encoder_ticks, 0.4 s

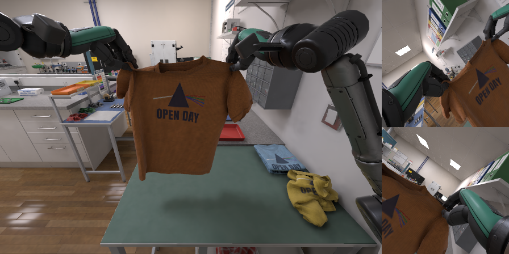R joints 63 31 -25 120 29 -76 31, 540 -111 1400, 72 20 -67, 65 18 74, 0, tips 15 47 121, 21 58 126, 4 55 124, -12 51 122, -28 53 109. L joints 72 55 -31 111 72 -57 17, 531 161 1400, 57 -36 -74, -63 40 -67, 0, tips 15 -49 121, 21 -59 127, 4 -54 125, -13 -48 122, -27 -50 109. Torso joints 362. Base. Head 0 26. Camera 103 0 1449, 89 0 -46, 0 -100 0
2769,2400,1766,3409,2374,1180,2401,0,15,47,121,21,58,126,4,55,124,-12,51,122,-28,53,109,2865,2679,1690,3312,2865,1400,2237,0,15,-49,121,21,-59,127,4,-54,125,-13,-48,122,-27,-50,109,362,0,0,2048,2048,2345

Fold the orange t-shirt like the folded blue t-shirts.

2769,2402,1768,3415,2374,1176,2403,0,19,65,111,20,40,118,4,48,121,-12,51,122,-28,53,109,2864,2684,1693,3319,2866,1399,2240,0,19,-68,110,20,-35,118,5,-46,121,-13,-48,122,-27,-51,109,362,-1,0,2048,2047,2347
